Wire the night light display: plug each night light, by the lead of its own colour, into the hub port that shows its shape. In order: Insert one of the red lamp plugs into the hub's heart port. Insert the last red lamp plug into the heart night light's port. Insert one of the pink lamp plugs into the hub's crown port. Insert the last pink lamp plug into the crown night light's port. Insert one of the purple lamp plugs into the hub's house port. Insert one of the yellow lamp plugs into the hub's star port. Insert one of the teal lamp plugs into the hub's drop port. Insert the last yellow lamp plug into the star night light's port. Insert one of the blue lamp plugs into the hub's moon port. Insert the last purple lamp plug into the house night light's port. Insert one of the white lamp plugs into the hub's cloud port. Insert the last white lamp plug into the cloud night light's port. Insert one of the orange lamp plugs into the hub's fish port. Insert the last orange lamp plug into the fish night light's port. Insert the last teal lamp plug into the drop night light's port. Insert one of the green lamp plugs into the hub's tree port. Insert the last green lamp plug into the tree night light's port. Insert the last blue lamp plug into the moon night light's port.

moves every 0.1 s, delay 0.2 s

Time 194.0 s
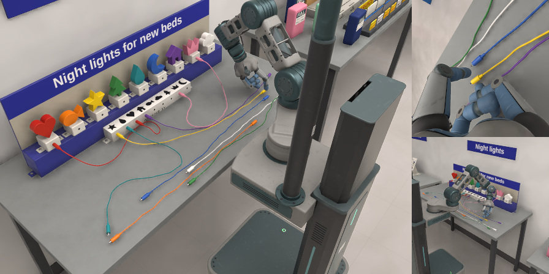C542 R556757613552585489436547560018t500461657i484500627m500498644r522500596e543652576

R500507500
R500503500
R500501500
Rm500492493
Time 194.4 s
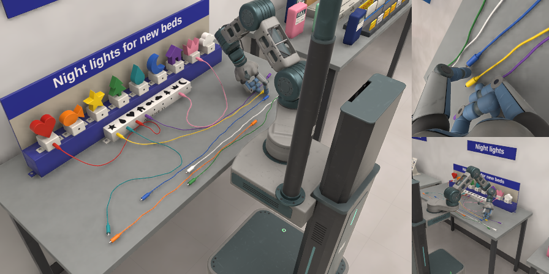C542 R556761614552585489436547560018t500461657i484500627m500498644r522500596e542654578

hold
Rt500511500
Rt500512501
Rt500513501
Rt500509500
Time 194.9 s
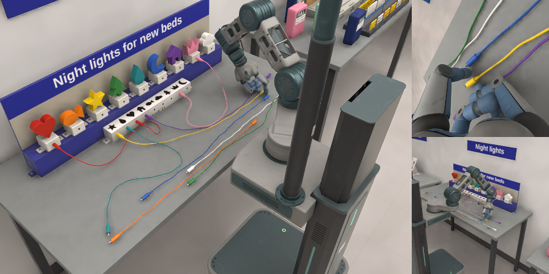C542 R556761614552585490435547560013t500466658i484500627m500498644r522500596e542654578

Rt500509499
Rt500511497
Rt500513496
Rt500515494
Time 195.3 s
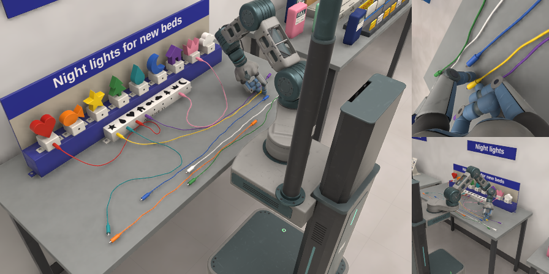C542 R556761614552585489436547560004t500475659i484500627m500498644r522500596e542654578

Rt500516493
Rt500517492
Rt500517491m500490492
Rt500517490
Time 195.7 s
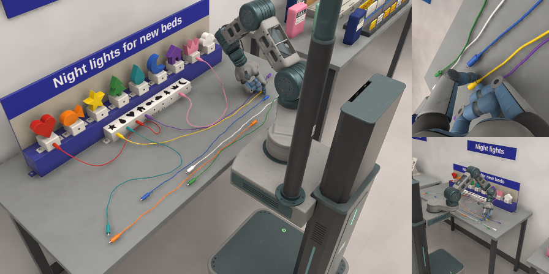C542 R556761613552584489436548560003t500477658i484500627m500499644r522500596e542654578

Rt500516490
R499501501
R499496501t500515491
R498488499501499501500
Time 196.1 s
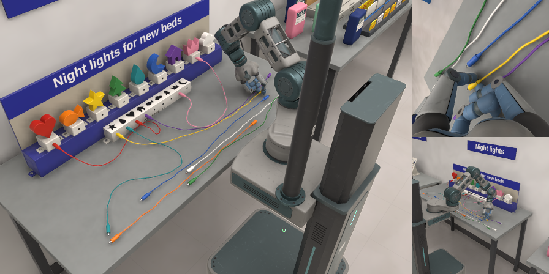C542 R556761613552585489436547560003t500478657i484500628m500500645r522500596e542654578

R492478494501496502500
R484471488502493503500e507480476
R471473480503489503500e503480469
R461479473503487504500
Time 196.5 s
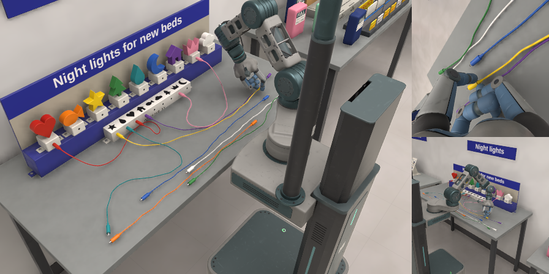C542 R553754612551586493432545558003t500479656i484500628m500501645r522500596e543651575

R455486469503486505500
R454490469503486506500
R455492469502486506500
R455492468501486506500
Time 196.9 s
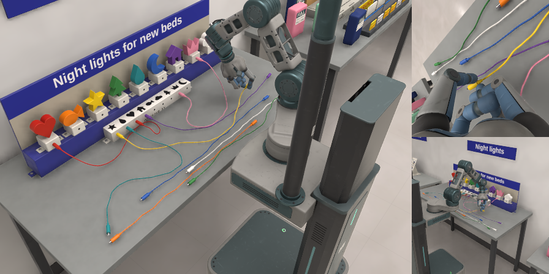C542 R536746601545589507419537545003t500479656i484500628m500501645r522500596e543642561

R455492469501486506500
R455492469501486507500
R455493469501486507500
R455493469501486506500
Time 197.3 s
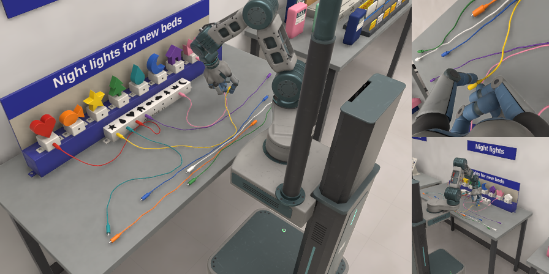C542 R516743589534592519408528528003t500479656i484500628m500501645r522500596e541638551

R455492470500485506500
R456492470500485507500
R456492469500486507500e494502488
R456493469499486507500
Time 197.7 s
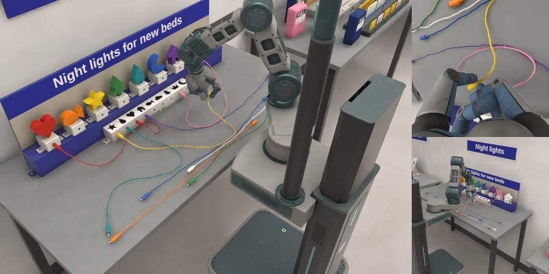C542 R496740576520594526402519507003t500479656i484500628m500501645r522500596e537636544

R456493470499486507500
R456492470499486507500
R456492470498485507500
R457493470498485506500
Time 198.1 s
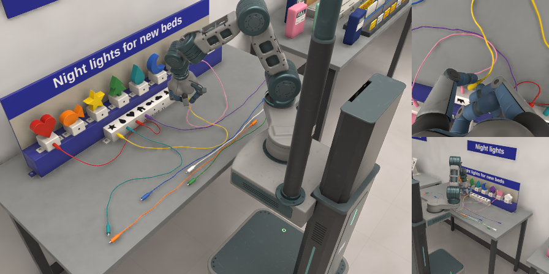C542 R476736563505596528401509486003t500479656i484500628m500501645r522500596e533636539

R456493471498486506500
R455492471497486507500
R456492471497486507500
R457492471497485506500
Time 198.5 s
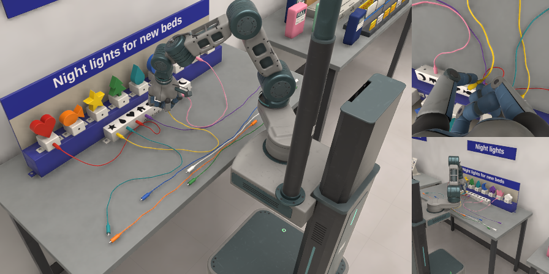C542 R456733551490596525406500465003t500479656i484500628m500501645r522500596e526637535

R456493470496485506500
R456493471496486506500
R457494472496486506500
R457497473496486506500e478514496
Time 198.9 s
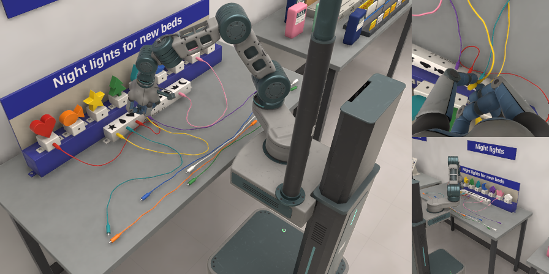C542 R436730538477596517416490446003t500479656i484500628m500501645r522500596e518639532

R459503484496487505500
R463509498496488504500
R470512509497492503500
R479511514498496502500
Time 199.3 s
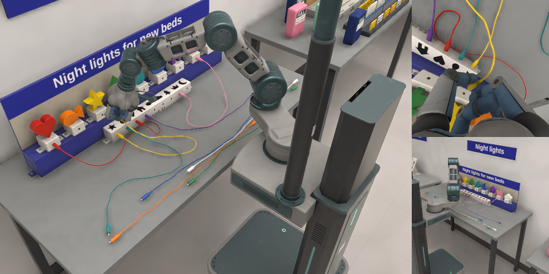C542 R417730529468595507430481431003t500479656i484500628m500501645r522500596e508645530

R487507511
R493504507
R497502504
R499501502
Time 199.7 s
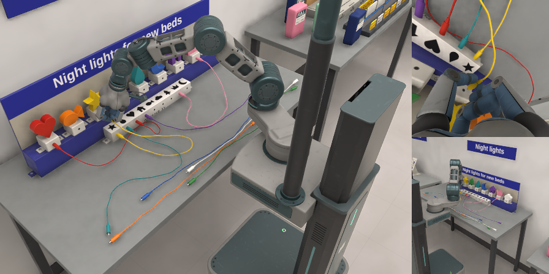C542 R409734534466594502434478428003t500479656i484500628m500501645r522500596e500650534

hold
hold
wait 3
R499501503500497500500
R497501506500495500500
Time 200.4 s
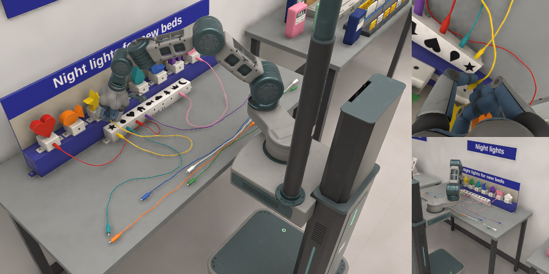C542 R408734534466594502434478428003t500479656i484500628m500501645r522500596e499651534

R496501507500496500500
R496500504
R497500502
R497500503
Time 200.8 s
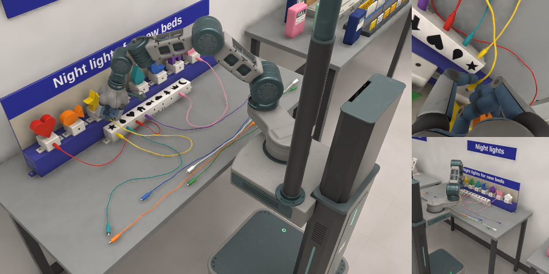C542 R407734536466594501438478425003t500479656i484500628m500501645r522500596e499651535

R497499503
R497499503
hold
R498500502
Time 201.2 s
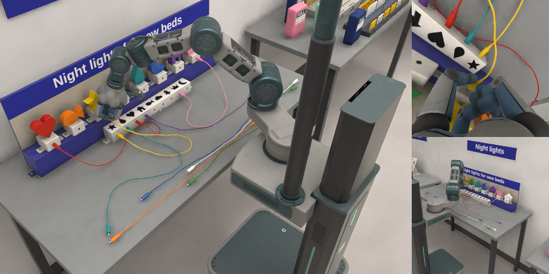C542 R406734537466594501438478424003t500479656i484500628m500501645r522500596e498652536

hold
hold
R498500502
R497500503
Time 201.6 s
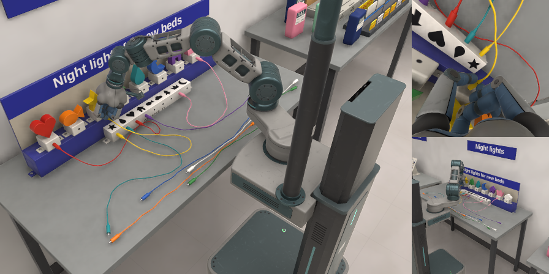C542 R406734537466594501438478424003t500479656i484500628m500501645r522500596e497652536

R496500504
R496499504
R497500504
hold
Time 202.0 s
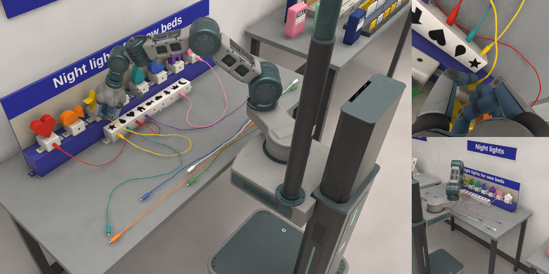C542 R405734538466594501438478424003t500479656i484500628m500501645r522500596e497653536

hold
R499500502
R500500500
R500500499
hold
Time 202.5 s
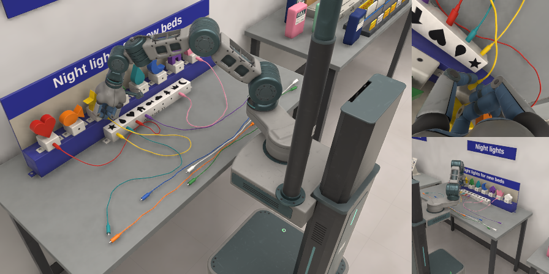C542 R405734538466594501438478424003t500479656i484500628m500501645r522500596e497653536

hold
Rt500488499m500489491
Rt500491497
Rt500491497
Rt500487499
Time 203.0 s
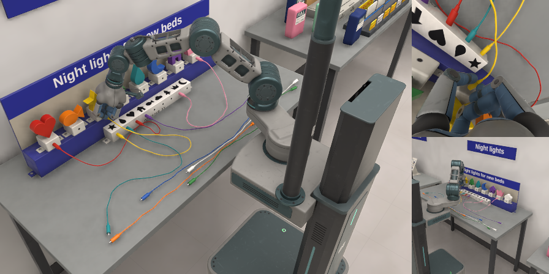C542 R405734538466594501438478425004t500477656i484500628m500500645r522500596e497653536

Rt500491503
Rt500494504
hold
Rt500500502
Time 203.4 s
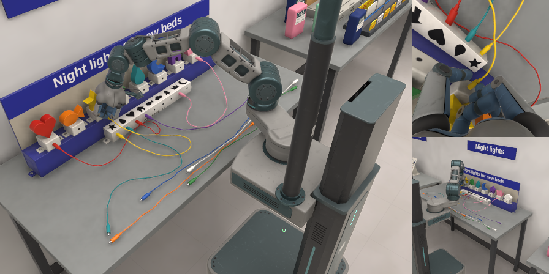C542 R405734538466594501438478424017t500462654i484500627m500499644r522500596e497653536

hold
hold
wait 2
R502495497
R507491495500501500500
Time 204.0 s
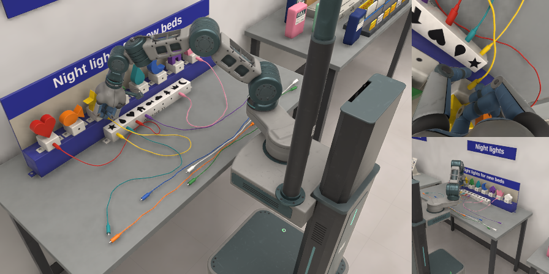C542 R405734538466594501438478424019t500461658i484500627m500499644r522500596e497653536

R517486495501503499500
R528484498502506498500
R538488505503510497500
R545494515503513495500
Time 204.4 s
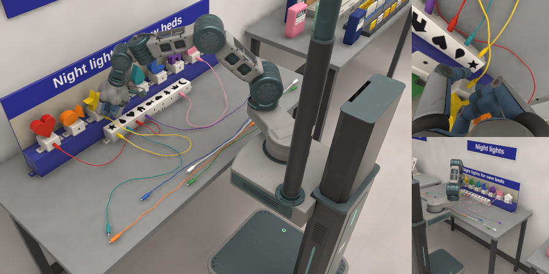C542 R410730536467594503436479426018t500461658i484500627m500498644r522500596e500650535

R547499521504514494500
R547502522504514493500
R546505522503515493500
R546507522503515493500
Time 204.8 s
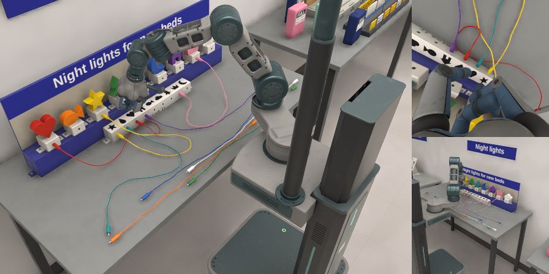C542 R430728543474596513422487439018t500461658i484500627m500498644r522500596e513642534

R547509523503515493500
R547509523502515492500
R547509523502515492500e517499506
R546508523502515492500
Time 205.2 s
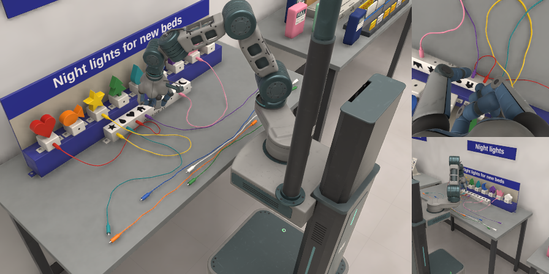C542 R451731552487597521409497458018t500461658i484500627m500498644r522500596e522638536

R547508523501515493500
R546509523501515493500
R546509523500515492500
R546509524500515492500
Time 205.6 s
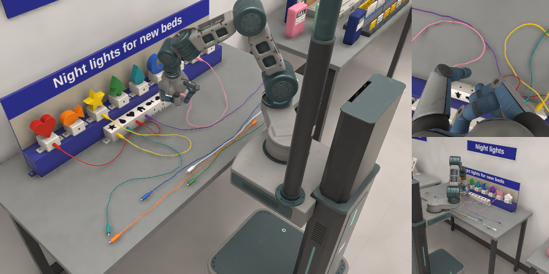C542 R471735561502597524403508479018t500461658i484500627m500498644r522500596e530637538

R546508524500515492500
R547508524499515493500
R547509524499514493500
R547509525499515493500
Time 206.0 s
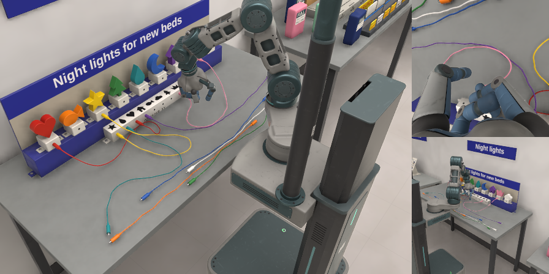C542 R492738571518596521402518501018t500461658i484500627m500498644r522500596e536636542

R547508524498515493500
R548508524497515493500
R548509525497515493500
R547509525498515493500e509508518
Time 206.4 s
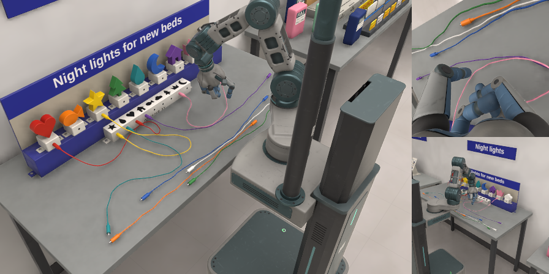C542 R513742581531594512407528522018t500461658i484500627m500498644r522500596e542636547

R547509524497515493500
R548508524497515494500
R543508523497514495500
R539507520497512495500
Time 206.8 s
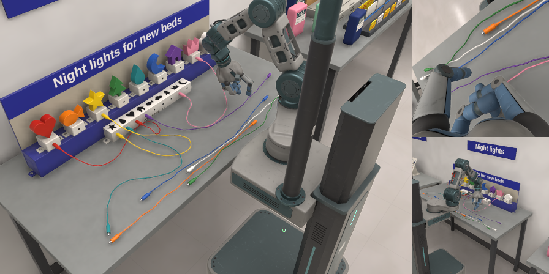C542 R535746590542591499417539540018t500461658i484500627m500498644r522500596e546639555

R533506516497509496500
R525505512498507497500
R516503508499505498500
R510501505
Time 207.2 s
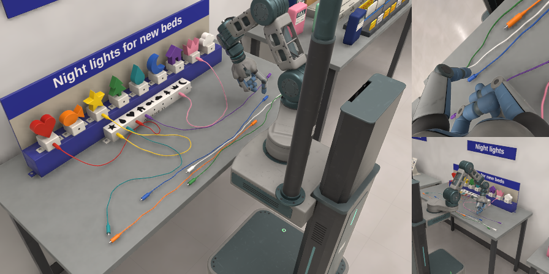C542 R551749598546588487427546551018t500461658i484500627m500498644r522500596e549642564

hold
R501500501
hold
hold
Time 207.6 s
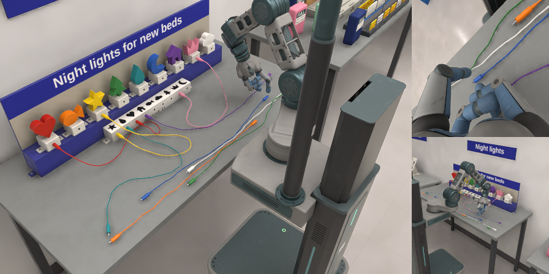C542 R555749599547587485429547553018t500461658i484500627m500498644r522500596e551643567

hold
R500504500
R502509501
R503515501
R504520501
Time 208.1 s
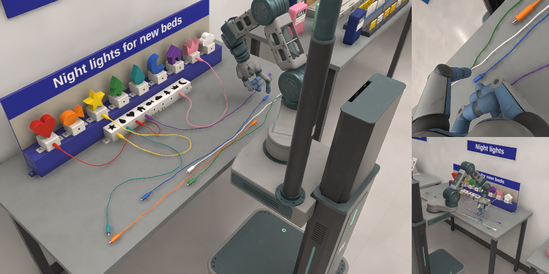C542 R555751600547587485429547553018t500461658i484500627m500498644r522500596e550643567

R502521501
R501517501
R500511501
R500507500
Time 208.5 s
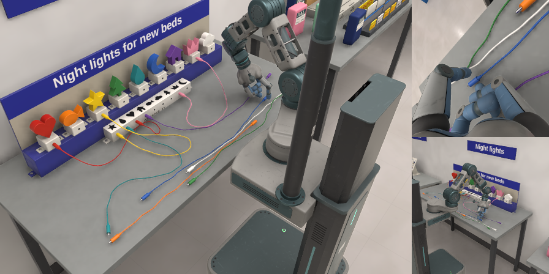C542 R556759600547587485430547553018t500461658i484500627m500498644r522500596e549647571

hold
R500501500
hold
hold
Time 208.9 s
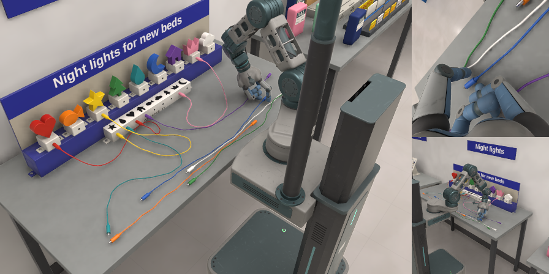C542 R556761600547587485429547553018t500461658i484500627m500498644r522500596e547649572

Rt500513501
hold
Rt500514500
Rt500509499
Rt500509498
Rt500512496
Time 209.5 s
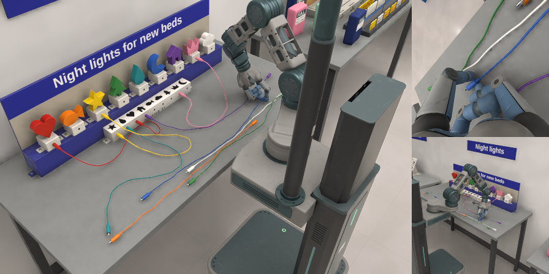C542 R556761600547587485429547553006t500473659i484500627m500498644r522500596e548649572

Rt500515495
Rt500516493
Rt500517492
Rt500518490
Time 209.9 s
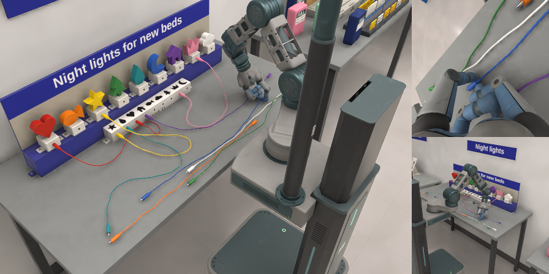C542 R556761600547587485430547553003t500476659i484500627m500499644r522500596e548649572

Rt500518490
Rt500518490
Rt500516490m500489491
Rt500516491
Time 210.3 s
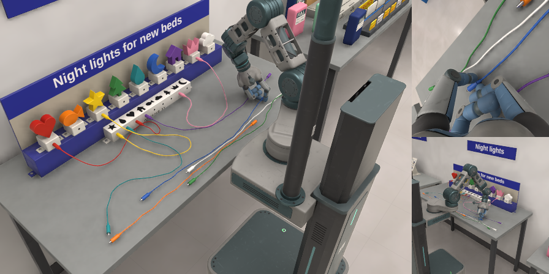C542 R556761600547587485430547553003t500479657i484500628m500500645r522500596e547649572

R500499500t500515492
R500494500t500514494
R498486500501498500500
R492478498501493501500
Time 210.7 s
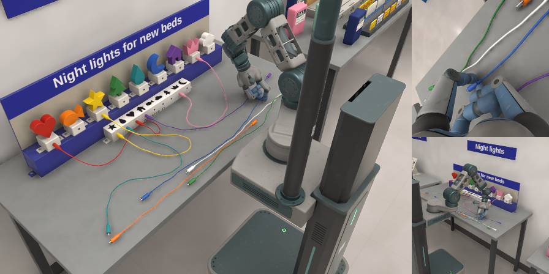C542 R556761600547587485429547553003t500479656i484500628m500501645r522500596e548648572

R484475497501488502500
R477477496502484503500
R471481495502482504500
R468485495501482504500e500493481
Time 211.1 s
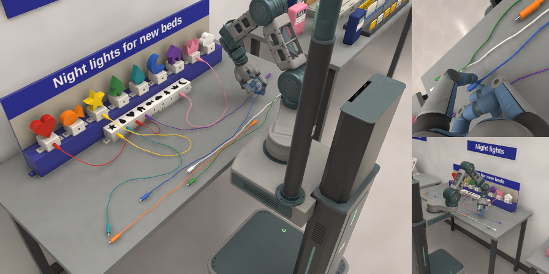C542 R551751600546589493422544544003t500479657i484500628m500501645r522500596e549643566

R467489495501482504500
R467491496501482504500
R466491495500482504500
R467492495500482504500
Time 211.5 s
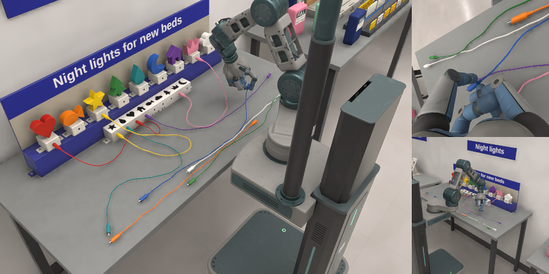C542 R538746598540591507410538522003t500479657i484500628m500501645r522500596e548639558

R467493496500482505500
R467492496500482505500
R467492496499482505500
R467493496499482504500
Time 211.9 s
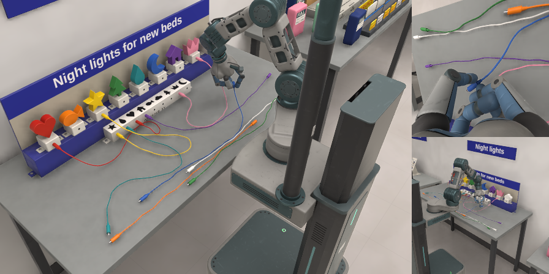C542 R523742597531593517405532497003t500479657i484500628m500501645r522500596e546637553

R467494496499482504500
R467496496499481504500
R467498496498481505500
R468503496498482505500
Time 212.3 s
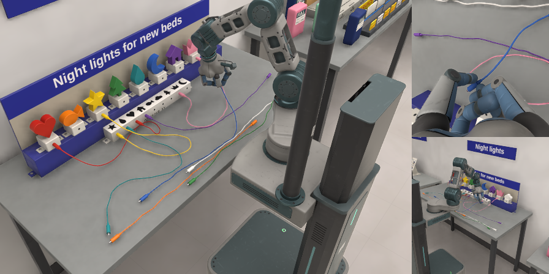C542 R508739596520595523408526470003t500479657i484500628m500501645r522500596e545637551

R472511498498482504500
R480521500497482504500
R486526503497483503500
R487523508497484503500
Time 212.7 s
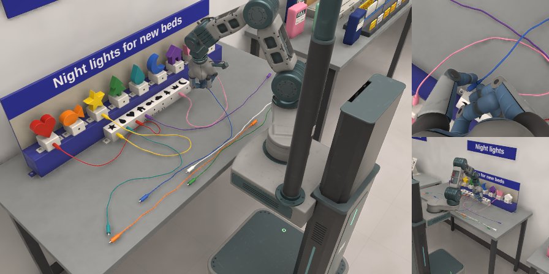C542 R495742595507597524419520445003t500479657i484500628m500501645r522500596e541637551

R485519511498487503500
R484514514499492502500
R485510512499496501500
R489506508
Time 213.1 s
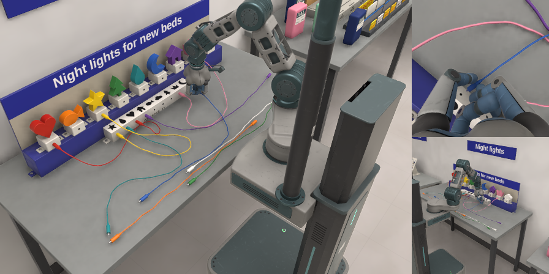C542 R488752599499598521431515429003t500479657i484500628m500501645r522500596e537642556

R495503505
hold
R499500501
hold
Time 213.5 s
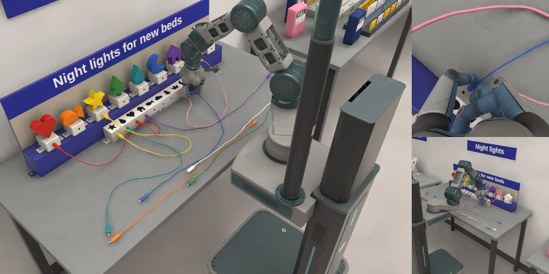C542 R484754602498598520433514427003t500479657i484500628m500501645r522500596e532645559

R500500500
hold
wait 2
R501500502500497500500
R502500503500495500500
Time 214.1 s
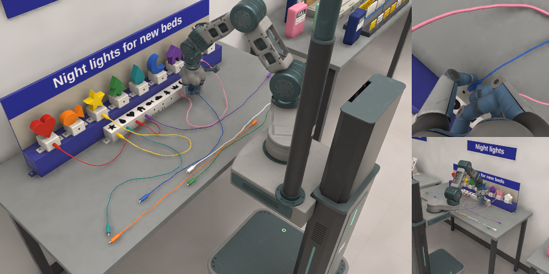C542 R484754602498598520433514427003t500479657i484500628m500501645r522500596e532645559

R500500504
R498500503
R496500503
R496500503
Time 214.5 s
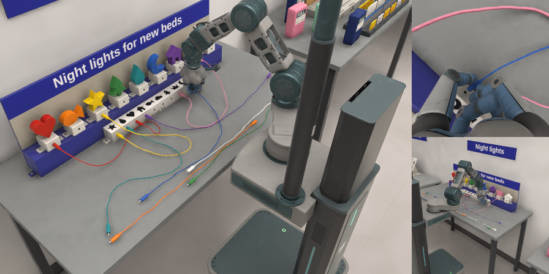C542 R484754604497598520436514424003t500479657i484500628m500501645r522500596e533645560

R496500503
R496500503
R497500503
R497500503
